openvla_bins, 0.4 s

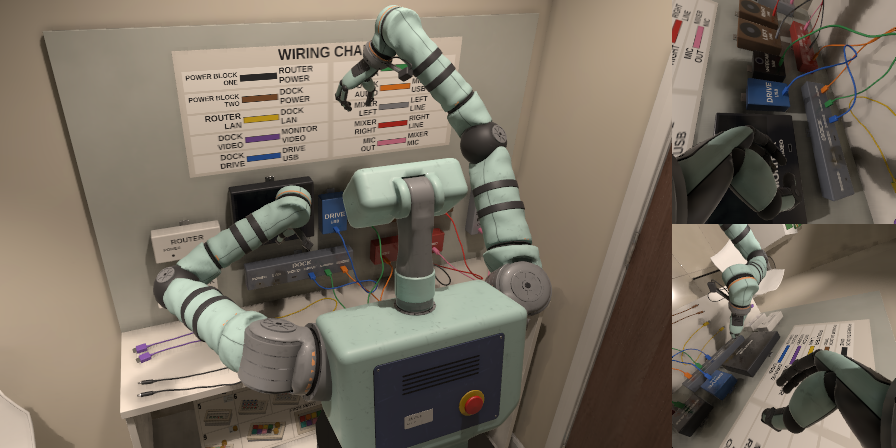R 51 -274 1126, 12 49 87, -98 18 3, 31, tips 13 17 105, 17 61 105, 4 61 105. L -133 36 1238, -51 61 61, -42 44 -79, 6, tips 14 -26 90, 15 -53 92, 5 -37 62. Base. Camera 921, 1 -88 -48

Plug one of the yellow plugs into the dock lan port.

128 128 128 128 128 128 97 128 128 128 128 128 128 128 128 128 121 138 132 128 123 125 29 128 131 128 127 125 128 128 128 128 128 128 128
